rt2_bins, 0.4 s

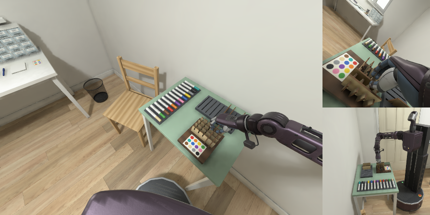R 424 -147 95, 2 9 -100, 50 86 9, 11, tips 12 27 104, 20 51 105, 5 52 105, -9 34 54, -18 33 48. Base. Camera 123 18 568, 59 18 -79, 28 -96 0

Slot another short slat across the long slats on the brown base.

0 196 98 142 128 130 130 220 128 128 128 128 128 128 128 128 128 128 128 129 129 127 129 128 128 128
